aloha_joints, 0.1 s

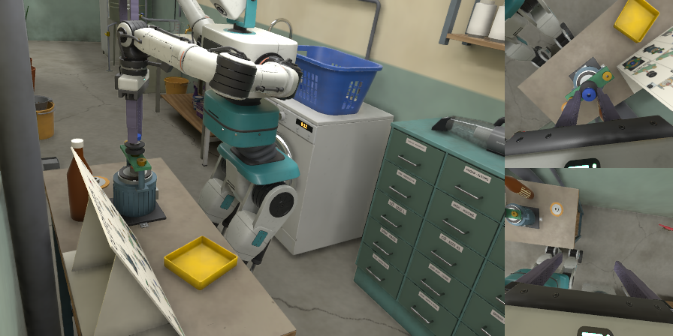R joints -17 131 54 102 136 -106 44, 340 -279 1205, 0 0 -100, 0 -100 0, 128. L joints 104 39 -90 105 103 -96 -141, 433 154 1002, 0 0 -100, 47 88 0, 40. Torso joints 342. Base. Camera 699 1192 1432, -47 -77 -43, -87 48 11
[1.807, 0.677, -1.566, 1.827, 1.790, -1.673, -2.468, 0.31, -0.300, 2.282, 0.934, 1.772, 2.374, -1.847, 0.767, 1.00, 0.342, 0.000, 0.000, 0.000]

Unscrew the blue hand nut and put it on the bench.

[1.790, 0.675, -1.544, 1.827, 1.780, -1.687, -2.673, 0.00, -0.300, 2.282, 0.934, 1.773, 2.374, -1.847, 0.766, 1.00, 0.343, 0.000, 0.000, 0.000]
